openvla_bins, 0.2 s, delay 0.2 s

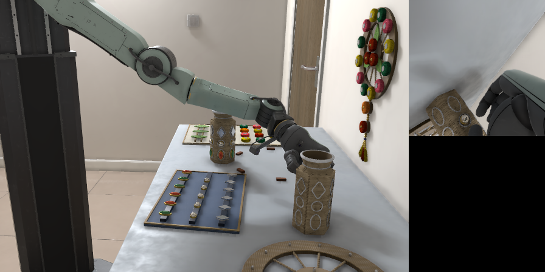R 241 101 869, -18 39 -90, 87 49 4, 6, tips 22 38 129, 24 75 131, 8 52 90, -13 48 80. Camera 431, 1 -96 -29

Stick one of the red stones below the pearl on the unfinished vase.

120 122 135 137 152 114 15 128 128 128 128 128 128 128 128 128 128 128 128
